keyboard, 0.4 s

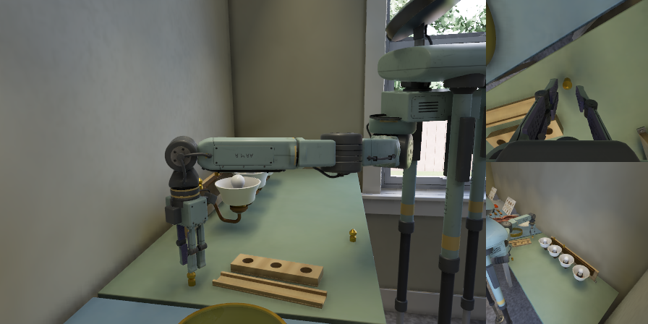R -138 389 785, -1 100 0, -74 0 68, 32. Base. Camera 454, -1 21 98, 100 5 0

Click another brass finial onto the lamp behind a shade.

> a1 f32
